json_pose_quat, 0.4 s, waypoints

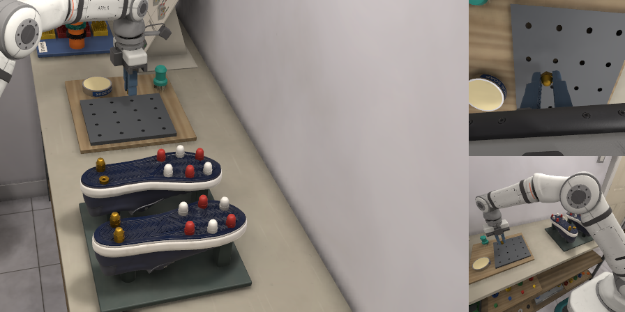R 519 441 859, 1 0 -100, 17 -99 0, 15. Base. Camera 281 -868 1663, 30 74 -60, 95 -31 10
{"arm": {"position": [0.519, 0.441, 0.859], "rotation": [0.001, -0.996, -0.086, -0.005], "gripper": 0.015}, "base": [0.000, 0.000, 0.000]}

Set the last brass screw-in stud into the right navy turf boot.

{"arm": {"position": [0.479, 0.308, 0.910], "rotation": [-0.001, -0.951, -0.310, -0.003], "gripper": 0.000}}
